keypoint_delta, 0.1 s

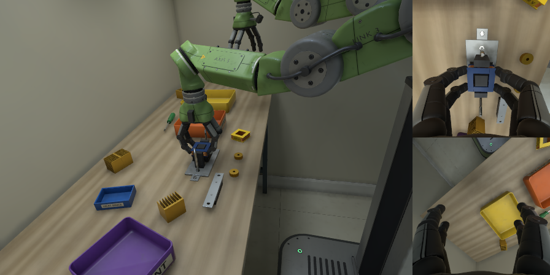R 139 207 1061, 0 100 0, -78 0 -63, 126, tips 18 -74 147, 18 74 147, -18 74 147, -18 -74 147. L -57 379 629, 0 100 0, 96 0 -28, 44, tips 19 30 146, 18 -30 146, -18 -30 146, -18 29 146. Base. Camera 435, -5 49 87, 99 11 0

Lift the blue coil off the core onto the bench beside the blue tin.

R500500500m500500500 L499487500486500504515500496t500479493i500532489m500532489r500469489 B500500500
